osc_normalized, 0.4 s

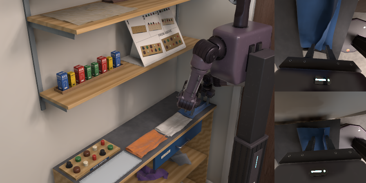R 408 -202 847, 16 -9 -98, -97 -21 -14, 35. L 375 -12 846, 16 3 -99, -96 -21 -16, 37. Base. Camera -930 1397 1966, 71 -53 -45, -60 -80 -1

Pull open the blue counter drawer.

[-0.112, -0.025, 0.081, -0.022, 0.101, 0.002, 0.28, -0.115, -0.025, 0.072, -0.024, 0.128, -0.001, 0.27, 0.000, 0.000, 0.000]
